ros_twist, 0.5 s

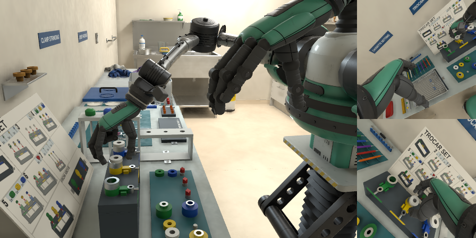R 552 -19 160, 1 3 -100, 97 26 2, 49, tips 15 15 124, 24 77 126, 7 80 125, -10 41 61, -22 40 55. L 324 275 378, 0 0 -100, -100 0 0, 96, tips 15 12 123, 21 -106 124, 4 -106 125, -13 -107 122, -28 -104 102. Base. Camera 476 653 483, -11 -94 -32, -99 11 2

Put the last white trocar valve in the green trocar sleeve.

right_twist: {linear: {x: -0.004, y: 0.003, z: 0.032}, angular: {x: 0.00, y: 0.00, z: 0.00}}
right_gripper: {position: 0.046}
right_thumb: {thumb_x: 0.000, thumb_y: 0.000, thumb_z: 0.000}
right_index: {index_x: 0.000, index_y: 0.000, index_z: 0.000}
right_middle: {middle_x: 0.000, middle_y: -0.004, middle_z: 0.001}
right_ring: {ring_x: 0.000, ring_y: 0.000, ring_z: 0.004}
right_little: {little_x: 0.001, little_y: -0.001, little_z: 0.006}
left_twist: {linear: {x: 0.000, y: 0.000, z: 0.000}, angular: {x: 0.00, y: 0.00, z: 0.00}}
left_gripper: {position: 0.096}
left_thumb: {thumb_x: 0.000, thumb_y: 0.000, thumb_z: 0.000}
left_index: {index_x: 0.000, index_y: 0.000, index_z: 0.000}
left_middle: {middle_x: 0.000, middle_y: 0.000, middle_z: 0.000}
left_ring: {ring_x: 0.000, ring_y: 0.000, ring_z: 0.000}
left_little: {little_x: 0.000, little_y: 0.000, little_z: 0.000}
cmd_vel: {linear: {x: 0.000, y: 0.000}, angular: {z: 0.000}}
